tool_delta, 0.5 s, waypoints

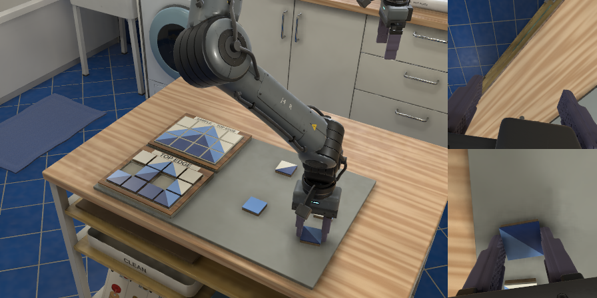R 196 817 810, 1 100 0, -95 1 30, 44. L 442 596 1292, 0 100 0, -4 0 -100, 94. Base. Camera 849, 0 59 81, 100 0 0

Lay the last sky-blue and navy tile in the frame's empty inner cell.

R499510476500500501495 L500500500 B500500500
